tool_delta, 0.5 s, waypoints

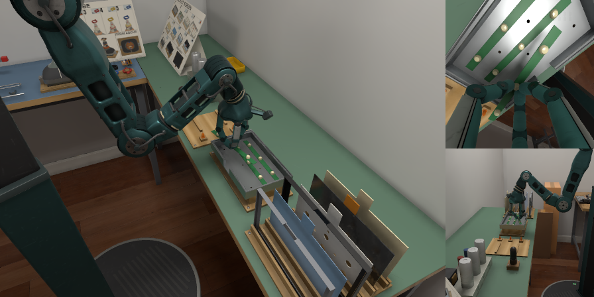R 19 551 684, -11 99 -8, -75 -13 -65, 5, tips 0 -18 152, 7 4 152, -5 3 152. Base. Camera 643, -1 64 77, 100 1 0

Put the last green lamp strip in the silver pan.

R543516525500497526495t500512495i488492492m514493491
